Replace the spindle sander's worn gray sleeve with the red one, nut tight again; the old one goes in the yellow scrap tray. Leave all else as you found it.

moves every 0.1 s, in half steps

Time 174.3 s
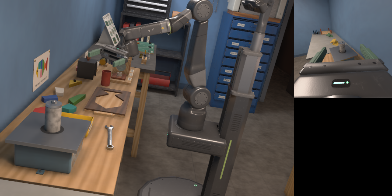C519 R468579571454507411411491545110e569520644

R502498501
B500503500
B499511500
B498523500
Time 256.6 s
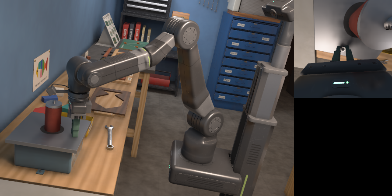C519 R458630503499600500472500596016e537535536

R501436502
R503408503
R501398502
R493392502
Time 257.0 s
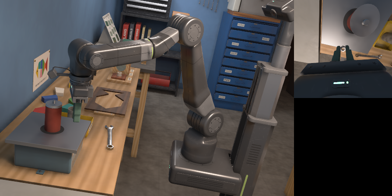C519 R458613503499600500472500596016e541532539

R481400507
R454432516
R429468526
R418494527
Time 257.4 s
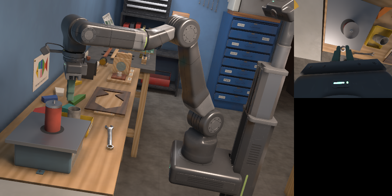C519 R449599506500600500472500596016e536535539

R425504525500498500500
R452514518
R481522509
R499514504
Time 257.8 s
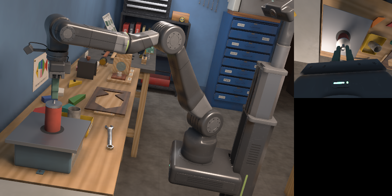C519 R438602509500600500471500596016e526541538

R501504502
hold
hold
hold
R501500502
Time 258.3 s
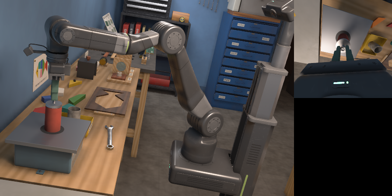C519 R437602509500600500471500596016e526542538

R501502502
R501506502
R504508501
R504508501
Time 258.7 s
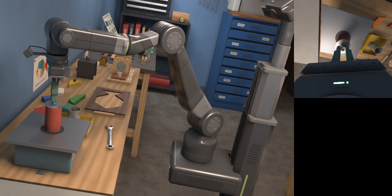C519 R438604509500600500471500596016e526542538

R502504501
hold
hold
R503500503500546500500
R503500503500592500500
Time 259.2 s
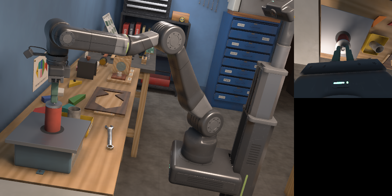C519 R437604509500600500475500597016e526542538

R503500503500614500500
R503500503500616500500
R503500503500614500500
R504500501500614500500
